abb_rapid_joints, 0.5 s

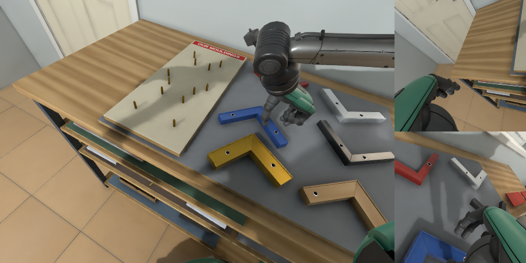R joints 131 66 -120 125 77 -112 149, 427 -331 842, -1 0 -100, -8 -100 0, 41, tips 15 19 124, 24 75 126, 6 75 125, -10 41 66, -22 39 59. L joints 77 66 -22 136 77 -109 53, 425 233 1021, 0 0 -100, -100 0 0, 96, tips 15 12 123, 21 -106 124, 4 -106 125, -12 -107 122, -28 -104 102. Torso joints 144. Base. Head -17 37. Camera 193 -26 1173, 58 -23 -78, -28 -96 8
T_ROB_R: MoveAbsJ [130.5,66.2,-119.8,125.3,76.9,-111.6,148.6], vmax, fine, tool0;
T_ROB_R: g_MoveTo 41.3;
T_ROB_R: Set_thumb [15.0,18.5,124.4];
T_ROB_R: Set_index [23.6,74.7,125.6];
T_ROB_R: Set_middle [6.2,75.0,125.3];
T_ROB_R: Set_ring [-9.7,40.5,65.7];
T_ROB_R: Set_little [-21.6,38.8,59.2];
T_ROB_L: MoveAbsJ [76.6,65.6,-22.3,135.6,77.2,-108.6,53.4], vmax, fine, tool0;
T_ROB_L: g_MoveTo 96.0;
T_ROB_L: Set_thumb [15.1,12.0,123.1];
T_ROB_L: Set_index [21.1,-105.7,124.2];
T_ROB_L: Set_middle [4.0,-106.2,125.3];
T_ROB_L: Set_ring [-12.5,-106.9,121.5];
T_ROB_L: Set_little [-28.1,-104.4,102.2];
Set_torso [144.1];
Set_base [0.0,0.0,0.0];
Set_head [-17.1,37.2];

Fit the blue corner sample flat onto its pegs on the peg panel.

T_ROB_R: MoveAbsJ [129.7,66.1,-119.9,128.5,74.4,-110.2,146.6], vmax, fine, tool0;
T_ROB_R: g_MoveTo 36.1;
T_ROB_R: Set_thumb [15.0,20.6,124.4];
T_ROB_R: Set_index [23.6,71.6,125.6];
T_ROB_R: Set_middle [6.2,73.0,125.3];
T_ROB_R: Set_ring [-9.8,40.4,65.0];
T_ROB_R: Set_little [-21.4,38.6,59.8];
T_ROB_L: MoveAbsJ [76.6,65.5,-22.4,135.6,77.1,-108.6,53.4], vmax, fine, tool0;
